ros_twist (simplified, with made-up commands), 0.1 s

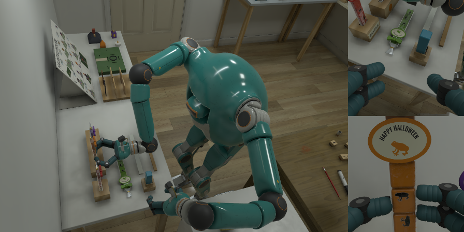R 642 -4 110, 98 -22 2, -22 -98 2, 21, tips 0 -22 129, 12 17 131, -12 17 130. L 504 300 172, 9 -70 -71, -99 -13 0, 47, tips 0 33 145, 12 -32 147, -12 -32 146. Base. Camera 759 628 1040, -42 -53 -74, -85 51 11

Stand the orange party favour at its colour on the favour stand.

right_twist: {linear: {x: 0.000, y: 0.000, z: 0.000}, angular: {x: 0.00, y: 0.00, z: 0.00}}
right_gripper: {position: 0.006}
right_thumb: {thumb_x: 0.000, thumb_y: 0.000, thumb_z: 0.000}
right_index: {index_x: 0.000, index_y: 0.000, index_z: 0.000}
right_middle: {middle_x: 0.000, middle_y: 0.000, middle_z: 0.000}
left_twist: {linear: {x: 0.000, y: 0.000, z: 0.000}, angular: {x: 0.00, y: 0.00, z: 0.00}}
left_gripper: {position: 0.048}
left_thumb: {thumb_x: 0.000, thumb_y: 0.000, thumb_z: 0.000}
left_index: {index_x: 0.000, index_y: 0.000, index_z: 0.000}
left_middle: {middle_x: 0.000, middle_y: 0.000, middle_z: 0.000}
cmd_vel: {linear: {x: 0.000, y: 0.000}, angular: {z: 0.00}}
